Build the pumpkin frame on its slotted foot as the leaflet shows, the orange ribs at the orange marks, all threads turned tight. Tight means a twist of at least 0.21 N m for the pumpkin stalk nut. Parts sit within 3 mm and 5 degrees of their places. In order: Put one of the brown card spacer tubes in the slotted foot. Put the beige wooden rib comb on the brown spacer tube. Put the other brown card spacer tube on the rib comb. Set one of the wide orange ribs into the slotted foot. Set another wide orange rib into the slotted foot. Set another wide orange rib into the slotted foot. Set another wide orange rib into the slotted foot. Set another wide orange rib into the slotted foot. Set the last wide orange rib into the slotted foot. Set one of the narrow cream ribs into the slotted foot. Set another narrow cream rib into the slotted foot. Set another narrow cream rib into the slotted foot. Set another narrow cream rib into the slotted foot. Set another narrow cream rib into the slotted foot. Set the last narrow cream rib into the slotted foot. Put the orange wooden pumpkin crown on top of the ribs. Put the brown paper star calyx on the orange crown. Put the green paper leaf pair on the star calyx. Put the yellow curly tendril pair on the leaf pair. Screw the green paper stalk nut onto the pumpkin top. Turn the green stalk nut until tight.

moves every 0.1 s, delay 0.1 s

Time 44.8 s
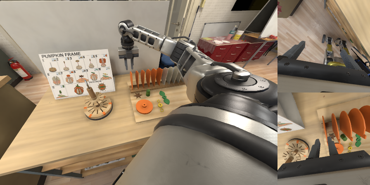C545 R485579385500600500597500523024e545539347 L413553225500600500567500574110e393520159 E452545

R503506502500500500500
R500502501
hold
hold
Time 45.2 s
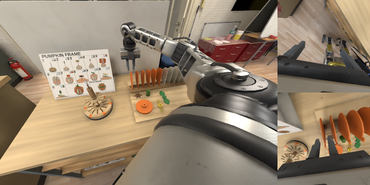C545 R486581386500600500597500522024e546539347 L413553225500600500567500574110e393520159 E452545

R499508499501500500500
R498516498
R499522499
R500522500
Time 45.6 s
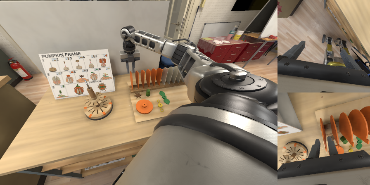C545 R486586385500600500597500522024e546540347 L413553225500600500567500574110e393520159 E452545

R500519500
R500514500
R500508500
hold
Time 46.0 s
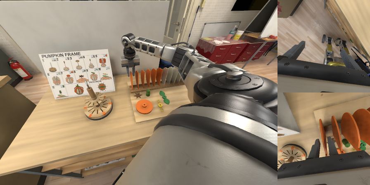C545 R486593385500600500597500522024e547543346 L413553225500600500567500574110e393520159 E452545

hold
R500499500500500500476
hold
R500500500
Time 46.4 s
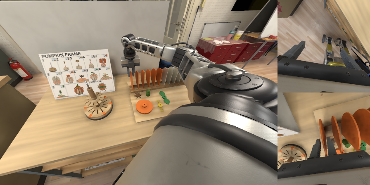C545 R486593385500600500597500522005e547543346 L413553225500600500567500574110e393520159 E452545

hold
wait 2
R500490500
R498480499
R491474496
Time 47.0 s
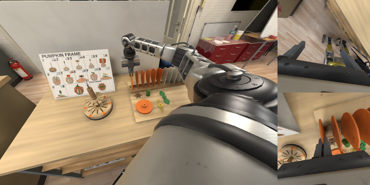C545 R486592385500600500597500522003e547543346 L413553225500600500567500574110e393520159 E452545

R479474490
R464476484
R452478478
R444480474500496500500
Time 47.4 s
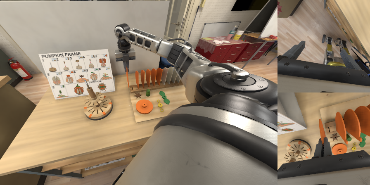C545 R477581381500600500597500522003e539540348 L413553225500600500567500574110e393520159 E452545

R442482473500489500500
R444484473500473500500
R448486474501459500500
R451487473501452500500
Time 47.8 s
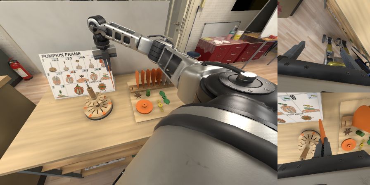C545 R453573370500600500591500542003e518537346 L413553225500600500567500574110e393520159 E452545

R453487472500449500500
R456487469500448501500
R460487466500449501500
R466488461500454501500
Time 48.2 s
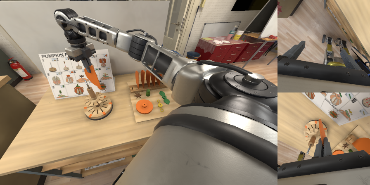C545 R432567357500600500537500593003e500531340 L413553225500600500567500574110e393520159 E452545

R472490457500461500500
R480496462500474500500
R487502470500487500500
R493509483
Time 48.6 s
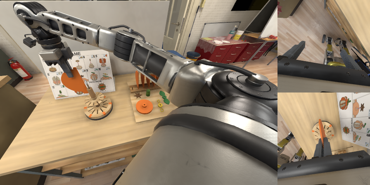C545 R420563340499600501481499598003e489528333 L413553225500600500567500574110e393520159 E452545

R498512493
R500508498
R500502500
hold
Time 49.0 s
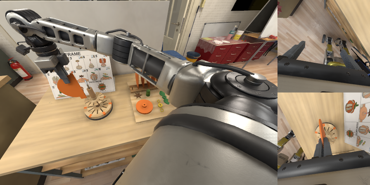C545 R418567335499600500477500597003e488530332 L413553225500600500567500574110e393520159 E452545

hold
R500504501500499500500
R500508501
R500510501
R500511501
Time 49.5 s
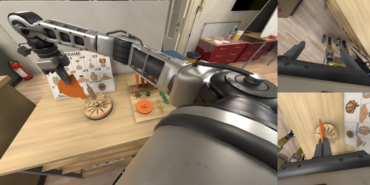C545 R418569336499600500477500597003e488531332 L413553225500600500567500574110e393520159 E452545

R500513500
R500516500
R500520500
R500523500
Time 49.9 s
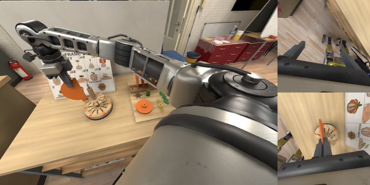C545 R418575336499600500477500597003e489534333 L413553225500600500567500574110e393520159 E452545

R500523500
R500523500
R500523500
R500522500
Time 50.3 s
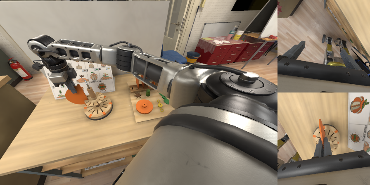C545 R418585336499600500477500597003e490539333 L413553225500600500567500574110e393520159 E452545

R500517500
R499512500
R500506500
hold
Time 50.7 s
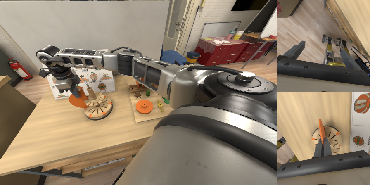C545 R418592336500600500477500597003e490542332 L413553225500600500567500574110e393520159 E452545

hold
R500501500499500500511
hold
hold
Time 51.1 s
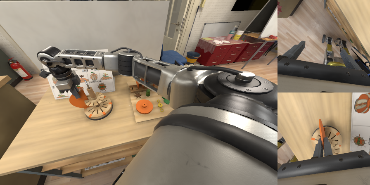C545 R418593336499600500477500597015e490543333 L413553225500600500567500574110e393520159 E452545

hold
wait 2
R500491500
R500481500
R500472501
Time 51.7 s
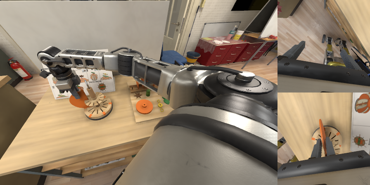C545 R418592336499600500477500597014e490542333 L413553225500600500567500574110e393520159 E452545

R502468504
R508473514500502500500
R515482526500505500500
R524490538500513500500
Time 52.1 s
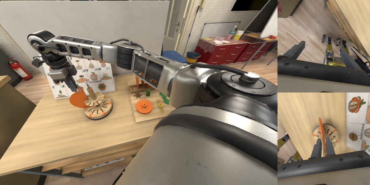C545 R419579339499600500478500598014e491536334 L413553225500600500567500574110e393520159 E452545

R532496545500521500510
R541499545500529500500
R548501540500536499500
R553501534500539499500
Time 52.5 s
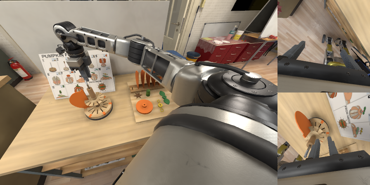C545 R433577356499600500508500600024e503535341 L413553225500600500567500574110e393520159 E452545

R555500531500539500500
R556500529500539500500
R557500527500539500500
R557501525499539499500
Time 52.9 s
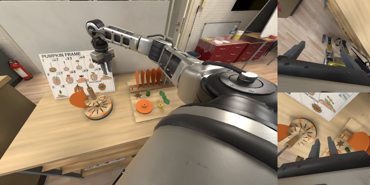C545 R456577371499600501562500578024e524537347 L413553225500600500567500574110e393520159 E452545

R557502524499537499500
R554502523500530500500
R549503522500523500500
R541505518500514500500
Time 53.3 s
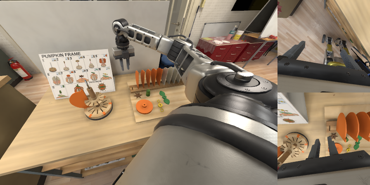C545 R481577381499600500593500536024e543537347 L413553225500600500567500574110e393520159 E452545

R532507514500506499500
R520508509500502499500
R510508505
R503505502
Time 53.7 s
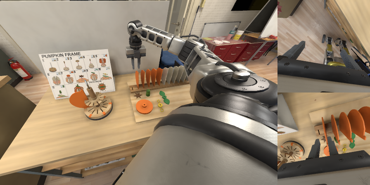C545 R495580388500600500597500522024e553537346 L413553225500600500567500574110e393520159 E452545

hold
hold
R500508499
R500516499500500501500
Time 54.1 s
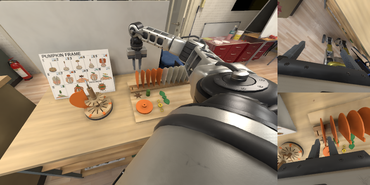C545 R496581388500600500597500522024e553537346 L413553225500600500567500574110e393520159 E452545

R501522499
R500523500
R500519500
R500514500
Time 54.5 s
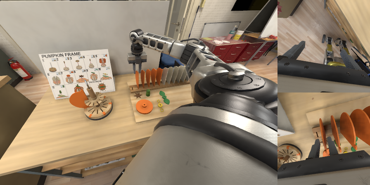C545 R496590388500600500597500522024e555540345 L413553225500600500567500574110e393520159 E452545

R500507500
hold
hold
R500500500500500500476
